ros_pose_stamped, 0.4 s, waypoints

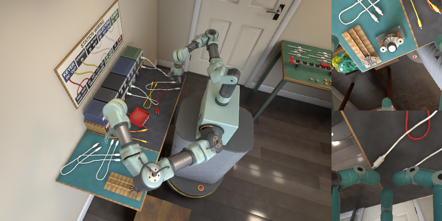R 307 -356 98, 1 0 -100, 59 -81 0, 21, tips 0 -19 132, 16 9 131, -16 9 132. L 458 281 310, 0 0 -100, 0 -100 0, 142, tips 0 82 147, 71 -41 147, -71 -41 147. Base. Camera 201 659 1190, 9 -55 -83, -97 -23 5
right_pose: {position: {x: 0.3074, y: -0.3556, z: 0.0976}, orientation: {x: 0.951, y: 0.308, z: 0.003, w: 0.002}}
right_gripper: {position: 0.0208}
right_thumb: {thumb_x: 0.0000, thumb_y: -0.0193, thumb_z: 0.1320}
right_index: {index_x: 0.0155, index_y: 0.0090, index_z: 0.1314}
right_middle: {middle_x: -0.0156, middle_y: 0.0089, middle_z: 0.1316}
left_pose: {position: {x: 0.4581, y: 0.2811, z: 0.3101}, orientation: {x: 1.000, y: 0.001, z: -0.001, w: 0.000}}
left_gripper: {position: 0.1421}
left_thumb: {thumb_x: 0.0000, thumb_y: 0.0820, thumb_z: 0.1466}
left_index: {index_x: 0.0711, index_y: -0.0410, index_z: 0.1465}
left_middle: {middle_x: -0.0711, middle_y: -0.0410, middle_z: 0.1465}
base: {forward: 0.0000, left: 0.0000, turn_left: 0.000}

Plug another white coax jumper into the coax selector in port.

right_pose: {position: {x: 0.3061, y: -0.3567, z: 0.0842}, orientation: {x: 0.953, y: 0.304, z: 0.002, w: 0.001}}
right_gripper: {position: 0.0242}
right_thumb: {thumb_x: 0.0000, thumb_y: -0.0203, thumb_z: 0.1324}
right_index: {index_x: 0.0175, index_y: 0.0098, index_z: 0.1322}
right_middle: {middle_x: -0.0174, middle_y: 0.0096, middle_z: 0.1324}
left_pose: {position: {x: 0.4579, y: 0.2811, z: 0.3102}, orientation: {x: 1.000, y: 0.001, z: -0.001, w: 0.000}}
base: {forward: 0.0002, left: -0.0001, turn_left: 0.000}
